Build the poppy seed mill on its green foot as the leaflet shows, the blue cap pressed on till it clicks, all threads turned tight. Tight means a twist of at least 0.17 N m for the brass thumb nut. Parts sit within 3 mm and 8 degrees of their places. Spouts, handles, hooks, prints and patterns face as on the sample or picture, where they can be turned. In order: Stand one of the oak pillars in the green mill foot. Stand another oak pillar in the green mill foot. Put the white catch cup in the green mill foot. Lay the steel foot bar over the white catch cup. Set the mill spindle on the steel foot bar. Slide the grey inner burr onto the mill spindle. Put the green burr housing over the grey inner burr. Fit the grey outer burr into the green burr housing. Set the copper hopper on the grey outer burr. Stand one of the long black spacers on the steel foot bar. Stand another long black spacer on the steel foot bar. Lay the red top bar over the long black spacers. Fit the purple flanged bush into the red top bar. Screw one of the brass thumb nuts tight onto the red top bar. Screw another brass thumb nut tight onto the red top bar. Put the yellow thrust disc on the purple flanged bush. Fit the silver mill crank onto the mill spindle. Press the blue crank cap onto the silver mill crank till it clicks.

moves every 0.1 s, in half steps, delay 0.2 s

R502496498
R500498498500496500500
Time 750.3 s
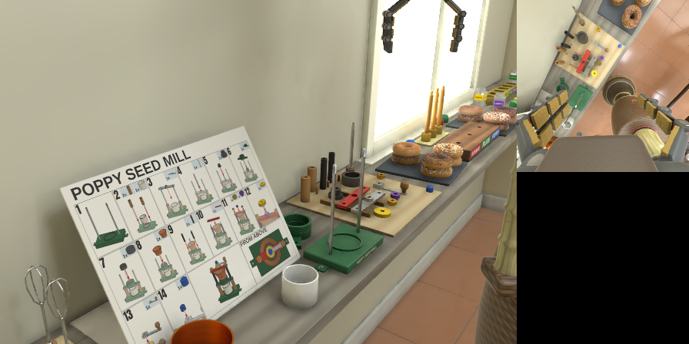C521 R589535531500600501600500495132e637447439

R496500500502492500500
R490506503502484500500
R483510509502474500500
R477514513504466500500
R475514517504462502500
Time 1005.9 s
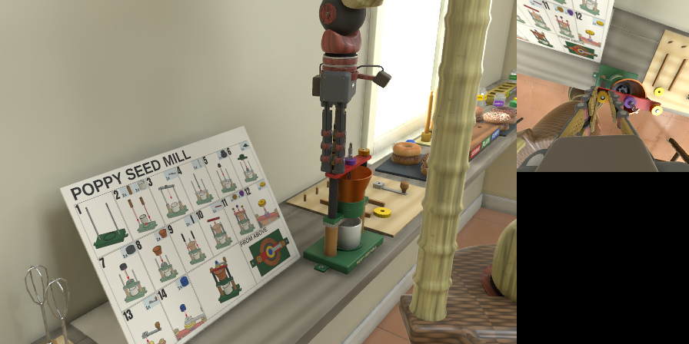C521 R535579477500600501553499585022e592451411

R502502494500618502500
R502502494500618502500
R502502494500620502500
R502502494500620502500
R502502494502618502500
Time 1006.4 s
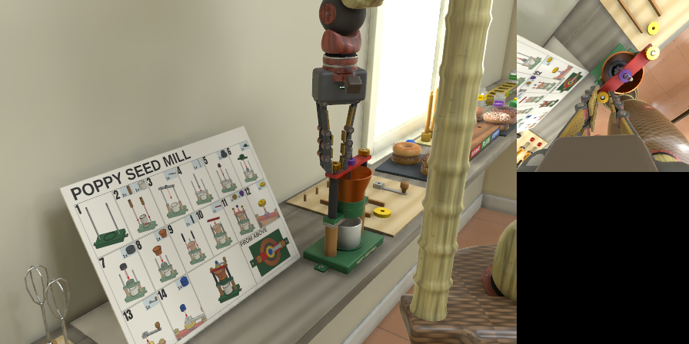C521 R535579477500600501600500498022e592451411

R502502494502618502500
R502502494502618502500
R502502494500620502500
R502502494502620502500
R502502494502618502500
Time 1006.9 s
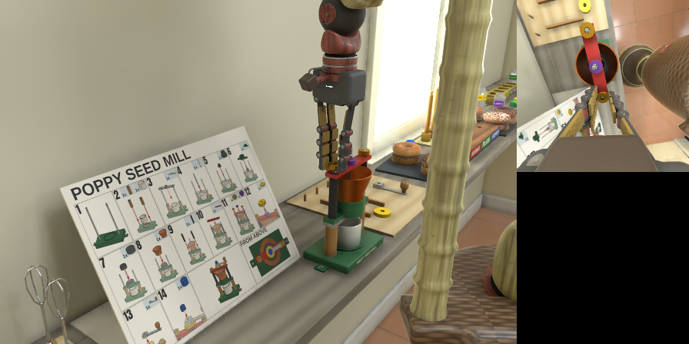C521 R535579477500600501550501413022e592451411

R502502494502618502500
R502502494502618502500
R502502496502612502511
R502502496502574502500
R502502496502532500500
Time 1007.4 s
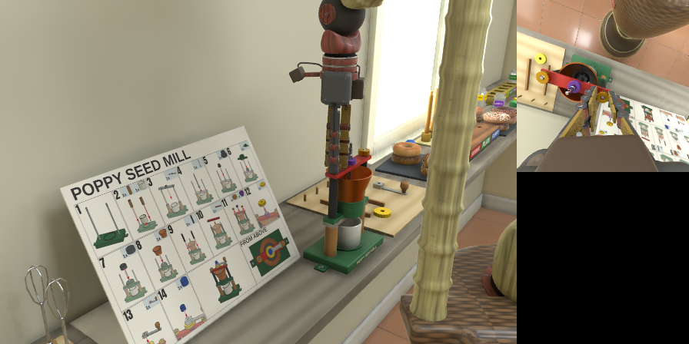C521 R535579477500600501453501412022e592451411

hold
hold
R502496498
hold
hold
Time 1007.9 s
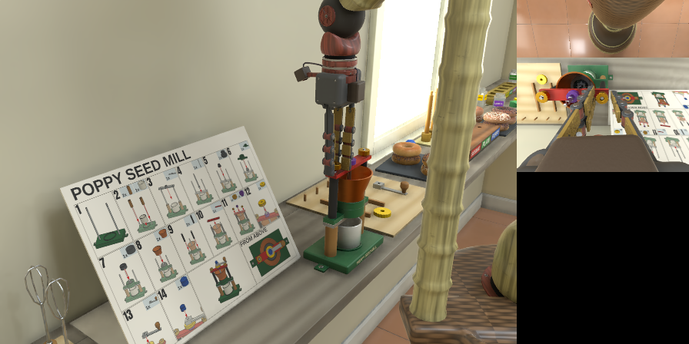C521 R535580477500600501441501419033e592451411

hold
hold
R502496498500454500500
R502496498500408500500
R502496498500382500500
R502498498500380500500
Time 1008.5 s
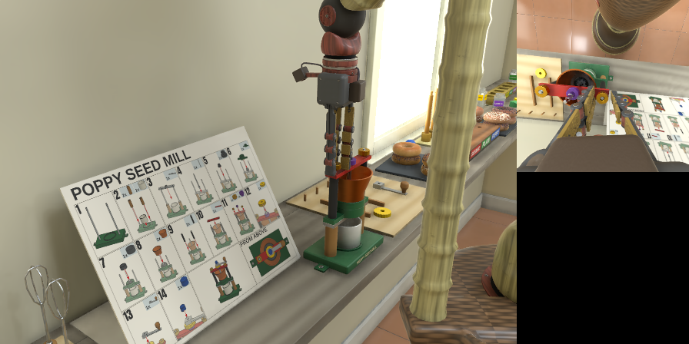C521 R535580477500600501478501403033e592451411

R502498496500380500500
R502496496500382500500
R502496498500382500500
R502496498500380498500
R502498498500380498500
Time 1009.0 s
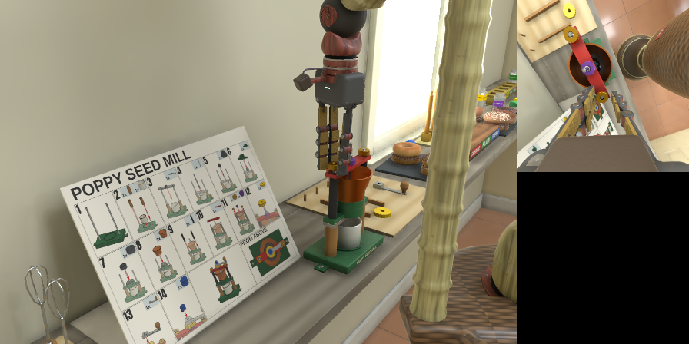C521 R535580477500600501566501425033e592451411

R502496498500380500500
R502496498500382500500
R502496498500382500500
R502498496500380498500
R502496498500380498500
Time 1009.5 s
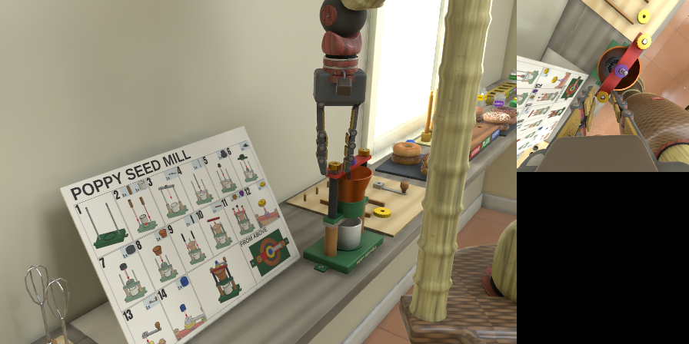C521 R535580477500600501598500519033e592451411

R502496498500380500500
R502496498500380500500
R502498498500380500500
R502496498500382498500
R502496498500382500500
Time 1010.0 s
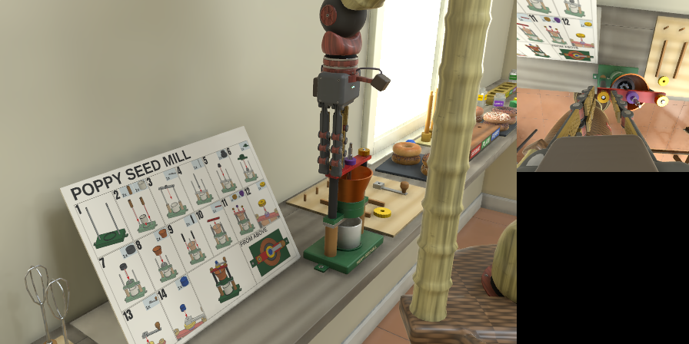C521 R535580477500600501522499597033e592451411

R502496498500380500500
R502496496500380500500
R502496496502380500500
R502496498502382500500
R502498498500382498500
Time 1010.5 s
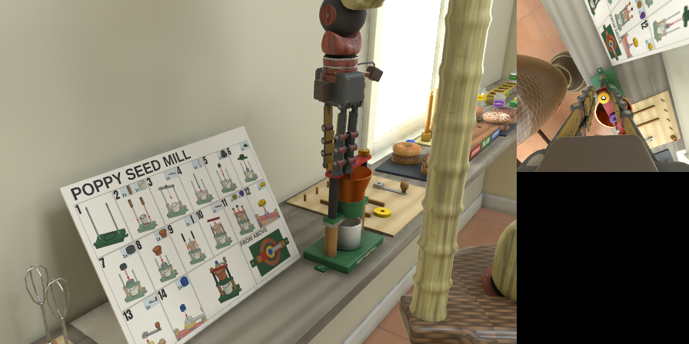C521 R535580477500600501435499576033e592451411

R502498498500380498500
R502498498500380500500
R502496498500380500500
R502496496500388500480
R502496496500428500500
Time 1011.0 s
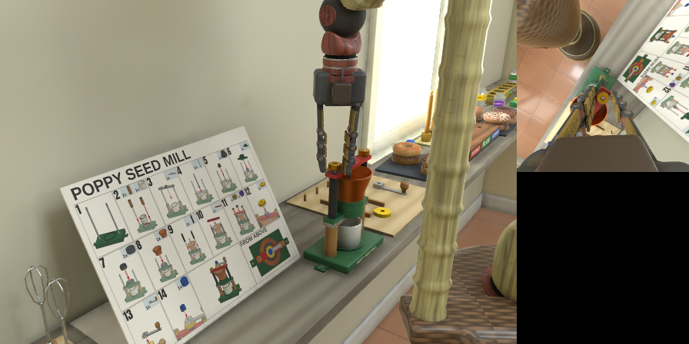C521 R535580477500600501402500481033e592451411

R502496498500470500500
hold
hold
hold
hold
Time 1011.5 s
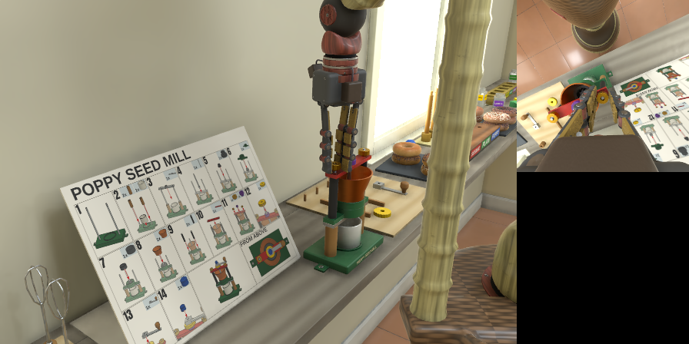C521 R535580477500600501413501451023e592451411

hold
hold
R502496498500546500500
R502498498500592500500
R502498498500618500500
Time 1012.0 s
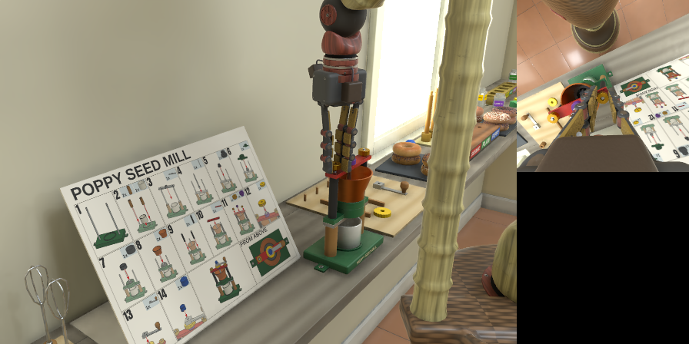C521 R535580477500600501405500469022e592451411

R502498498502620500500
R502498498502620502500
R504498496500618502500
R504498496500618502500
R504498496502620502500
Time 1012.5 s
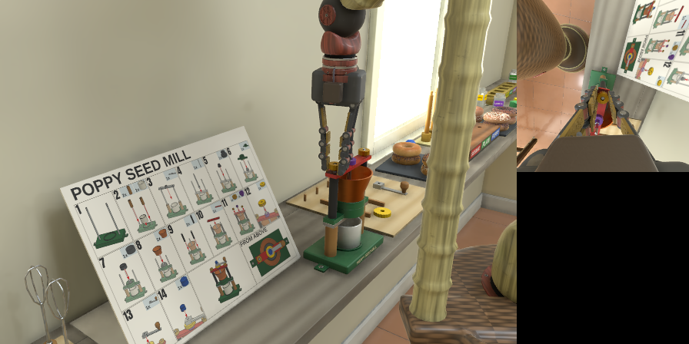C521 R535580477500600501419500558022e592451411

R504498496502620502500
R504498496502620502500
R504498494502620502500
R506498494502620502500
R504498494502620502500
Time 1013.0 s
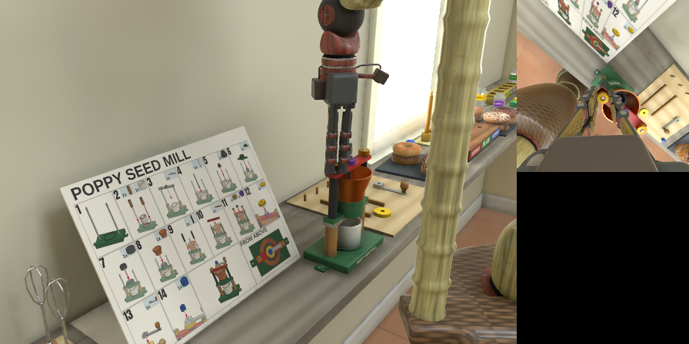C521 R535580477500600501510499600022e592451411

R504498494502618500500
R504498492502618500500
R504498492502620500500
R504498492500620500500
R502498492500620500500
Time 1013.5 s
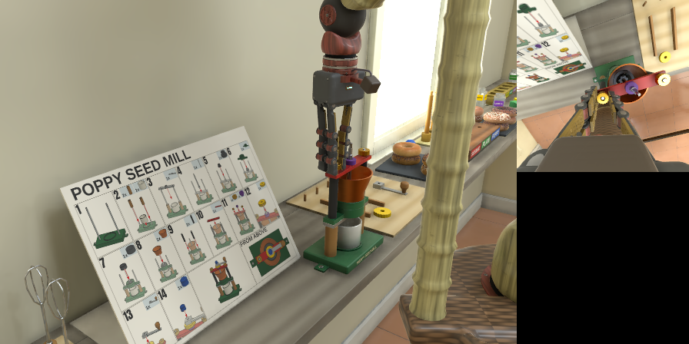C521 R535580477499600501591500541022e592451411

R502498492500620500500
R502498492500620500500
R502498492500618502500
R500498492500618502500
R500498492500618502500
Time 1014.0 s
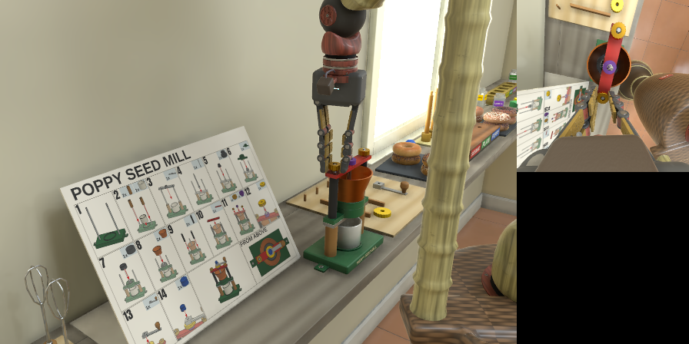C521 R535580477500600502581501442022e592451411

R500498494500620502500
R500498494500620502500
R500498494502620502500
R500498494502618502500
R500498496502612502511
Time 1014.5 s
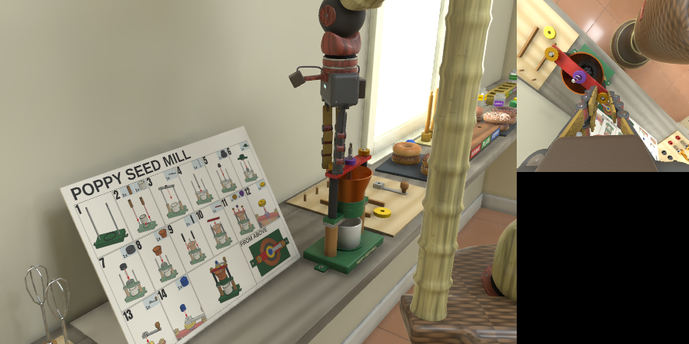C521 R535580477501600501480501402022e592451411

R500498496502574502500
hold
hold
hold
hold
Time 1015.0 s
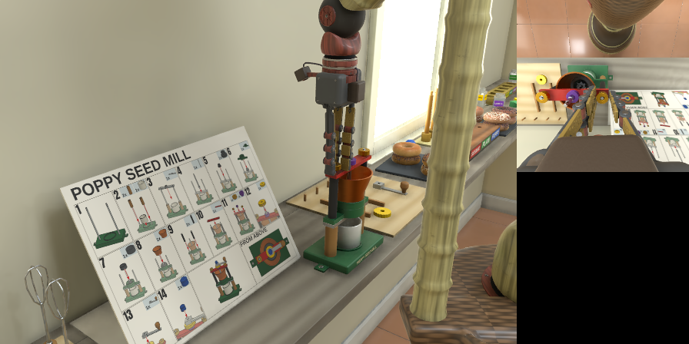C521 R535580477500600501441501419033e592451411

hold
hold
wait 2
R502496496500454500500
R502496498500408500500
R502496498500384500500
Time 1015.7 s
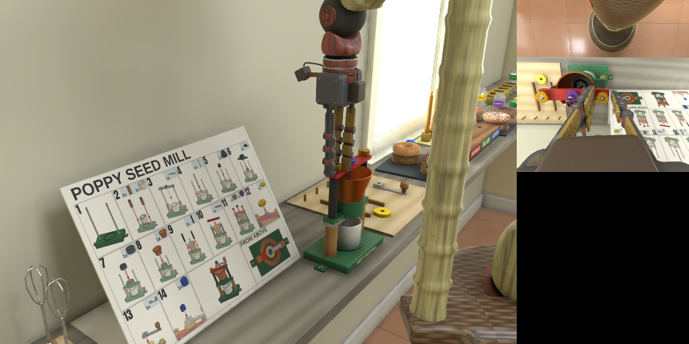C521 R535580477500600501450501413033e592451411

R502496498500382500500
R502496498500380500500
R502496498500380500500
R502498498500382498500
R502498496500382498500
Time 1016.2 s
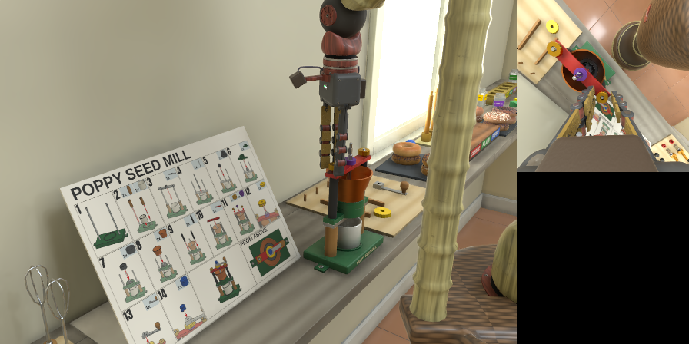C521 R535580477500600501540501408033e592451411

R502496496500380500500
R502496498500380500500
R502496498500382500500
R502496498500382500500
R502496498500380500500
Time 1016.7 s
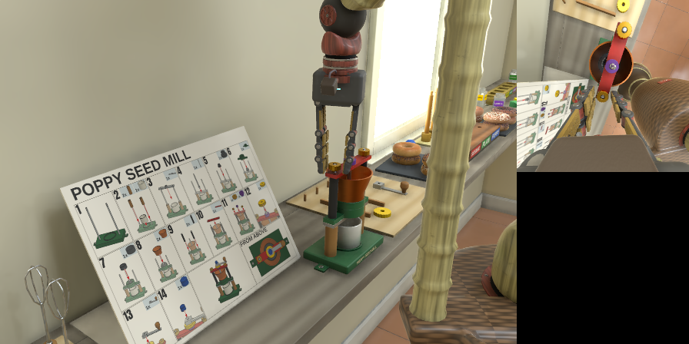C521 R535580477500600501599500488033e592451411

R502496498500380498500
R502498498500382498500
R502498498500382500500
R502496498500380500500
R502496496500380500500
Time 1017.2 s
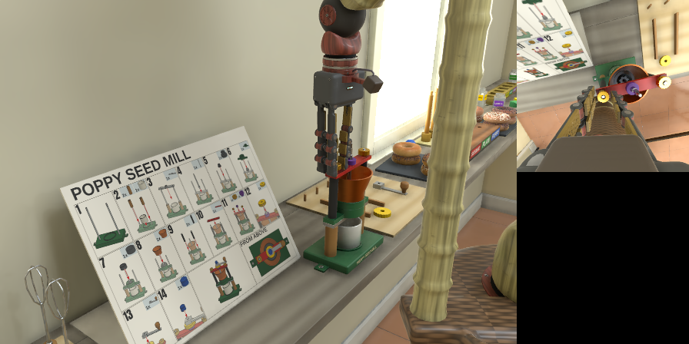C521 R535580477500600501561499579033e592451411

R502496496500380500500
R502496498500382500500
R502496498500382500500
R502496498502382500500
R502498498502380500500
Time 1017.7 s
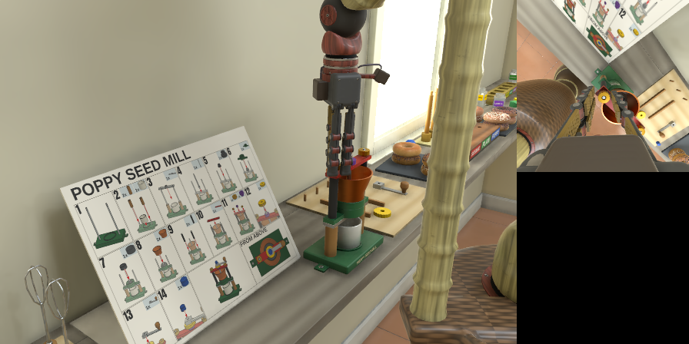C521 R535580477500600501453499588033e592451411

R502496498500380498500
R502498496500380498500
R502496498500382500500
R502496498500382500500
R502496498500388500480
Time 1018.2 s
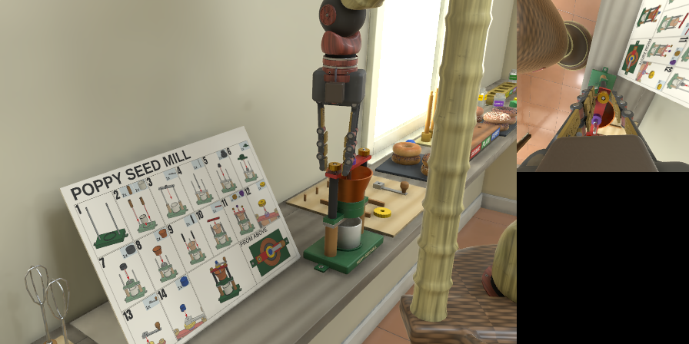C521 R535580477500600501401500513033e592451411

R502498496500426500500
R502498496500470500500
hold
R502496498
hold
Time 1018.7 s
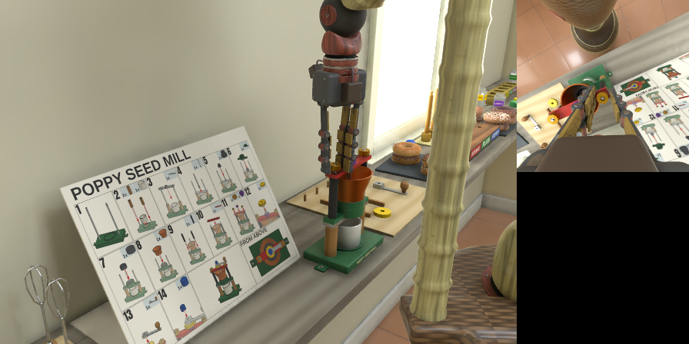C521 R535580477500600501412501452025e592451411

hold
hold
hold
R500496498500546500500
R500496498500592500500
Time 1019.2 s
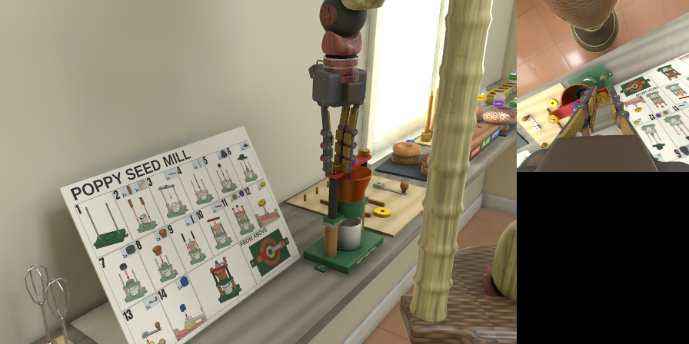C521 R535580477500600501412500452023e592451411

R502496498502616500500
R502496498502618502500
R502496498500620502500
R504496498500620500500
R504496498502618500500
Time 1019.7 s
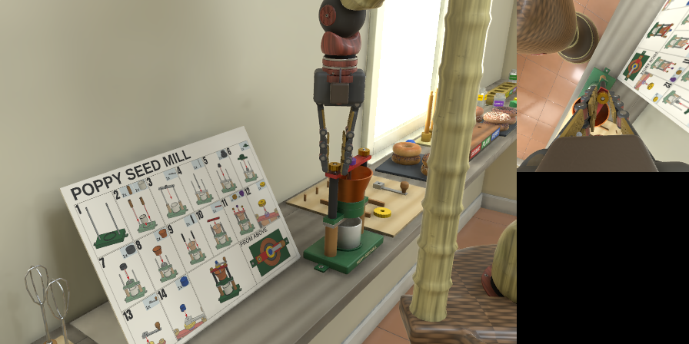C521 R535580477500600501405500531022e592451411

R504496498502618502500
R506496496502620502500
R506496496502620502500
R506496494502620502500
R506496494502618500500
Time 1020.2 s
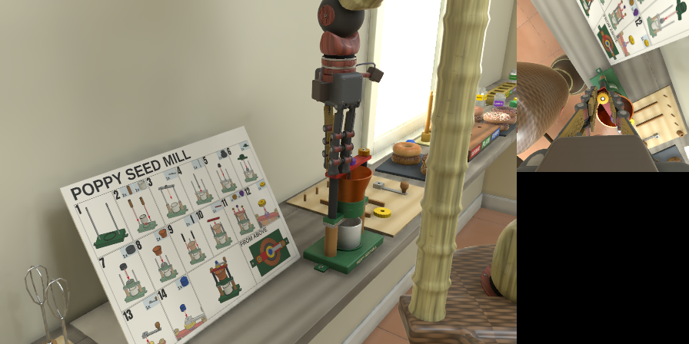C521 R535580477500600501490499599022e592451411

R506496494502618500500
R506496492502620500500
R506496492502620500500
R504496492502620500500
R504496492500618500500
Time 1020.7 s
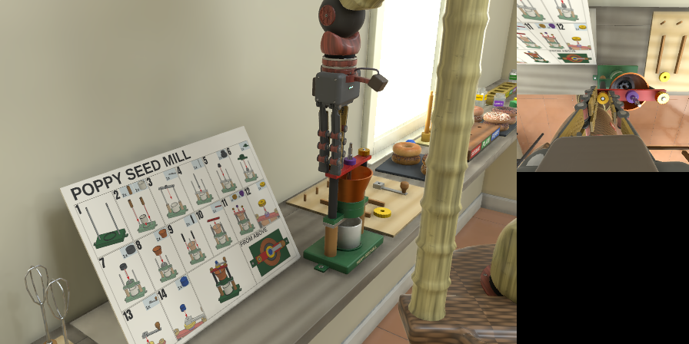C521 R535580477500600501574500567022e592451411

R505496490500618500500
R503496490500620500500
R503496490500620500500
R502496492498620502500
R500496492500618502500
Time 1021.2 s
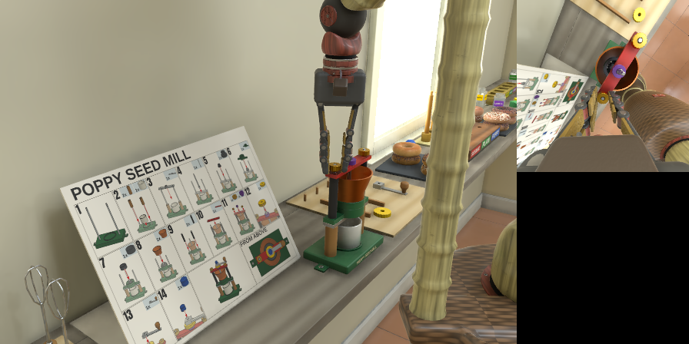C521 R535580477500600502592501460022e592451411

R500496492500618502500
R500496492500618502500
R500496494500620504500
R498496494502620504500
R498496494502620504500
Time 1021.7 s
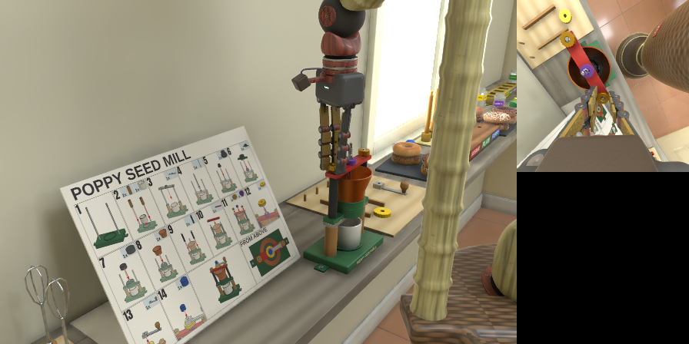C521 R536580477501600501512501401022e592451411

R498496496502612502510
R500496496502572502500
R500496496502530502500
hold
hold
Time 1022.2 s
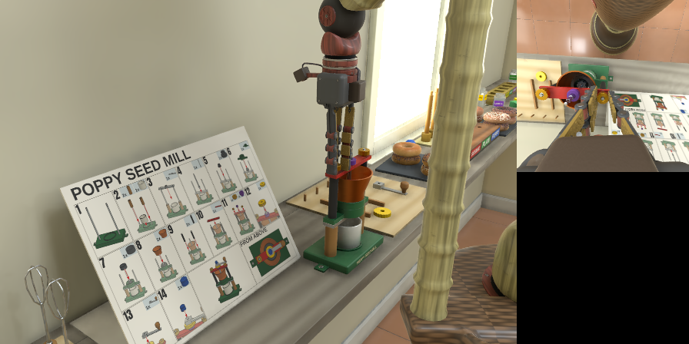C521 R535580477500600501442501418025e592451411

hold
hold
hold
hold
R502496498500454500500
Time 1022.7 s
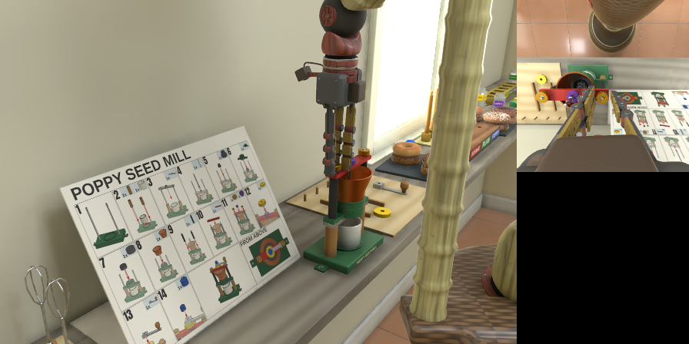C521 R535580477500600501442501419032e592451411

R502496498500406500500
R502496498500382500500
R502498498500382500500
R502498498500382500500
R502496498500380500500
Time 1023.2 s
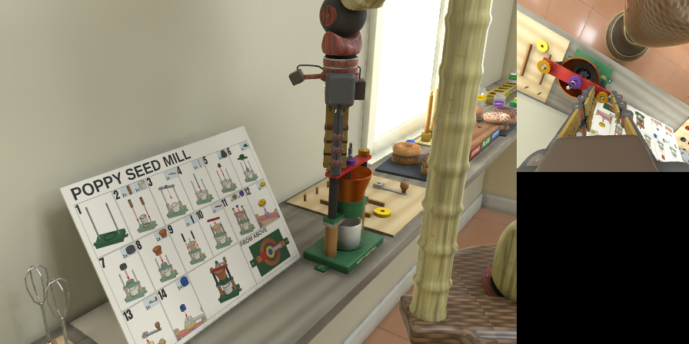C521 R535580477500600501509501400032e592451411

R502496496500380500500
R502496496500380498500
R502496498500382498500
R502496498500382500500
R502496498500380500500
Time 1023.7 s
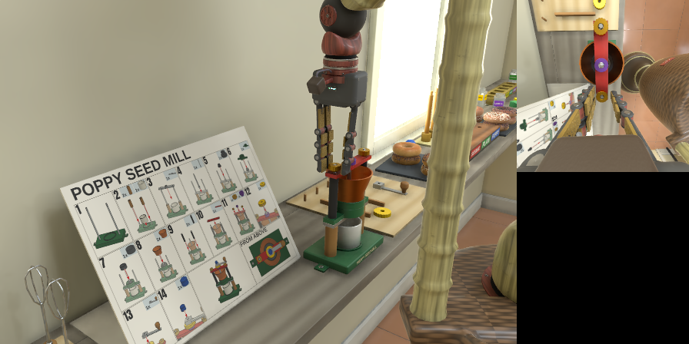C521 R535580477500600501591500458032e592451411

R502498498500380500500
R502496498500380500500
R502496498500382500500
R502496498500382500500
R502498496500382498500
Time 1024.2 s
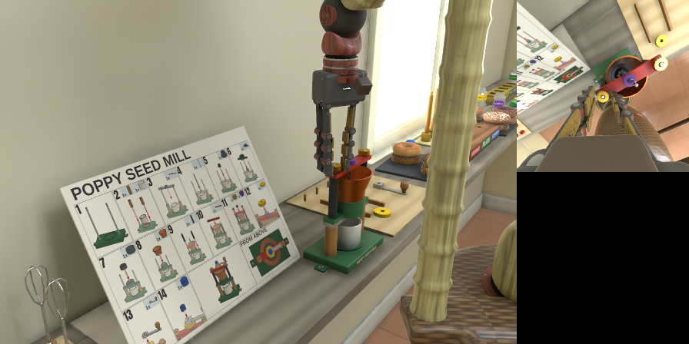C521 R535580477500600501582500557032e592451411

R502498498500380498500
R502496498500380500500
R502496498500380500500
R502496496500382500500
R502496496500382500500
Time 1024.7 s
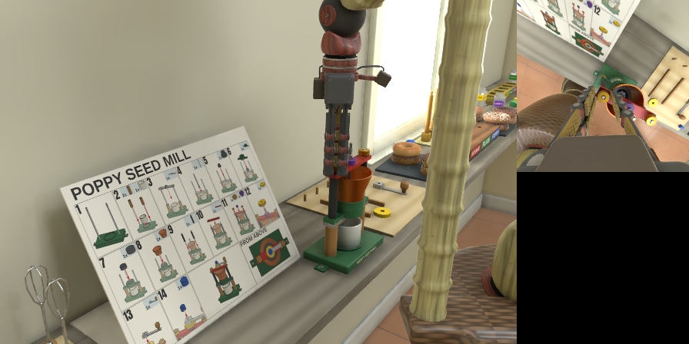C521 R535580477500600501481499598032e592451411

R502496498500382500500
R502496498500380500500
R502498498500380500500
R502498498500380500500
R502498498502382500500
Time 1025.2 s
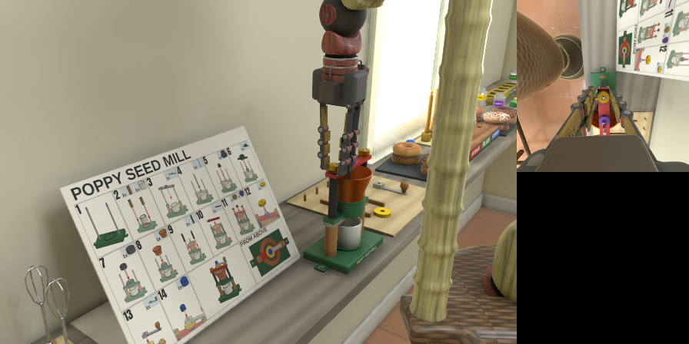C521 R535580477500600501410500543032e592451411

R502496498502382500500
R502496496500388500481
R502496496500426500500
R502496498500470500500
hold
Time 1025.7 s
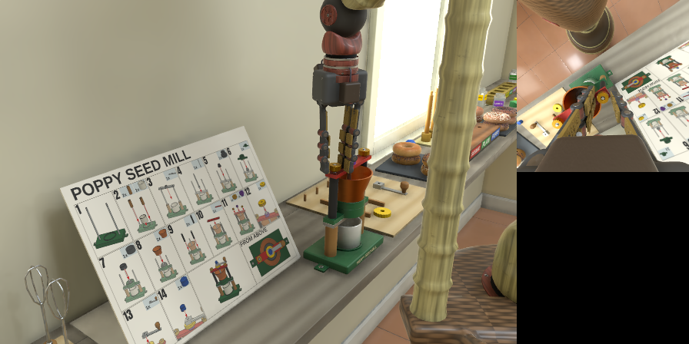C521 R535580477500600501412500453032e592451411

hold
R502498498500500500500
hold
hold
hold
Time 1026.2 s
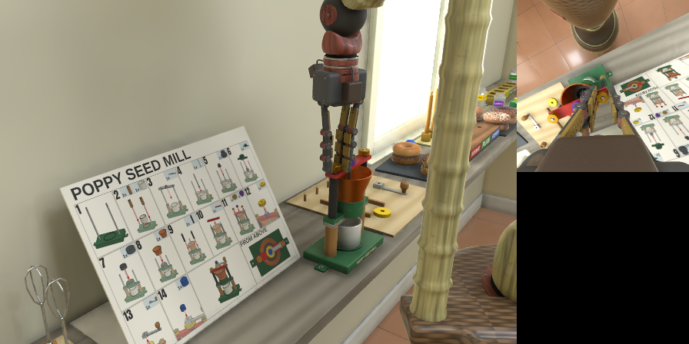C521 R535579477500600501413500451023e592451411

hold
R502498498500546500500
R502498498500592500500
R502498498500618500500
R502498498500618500500
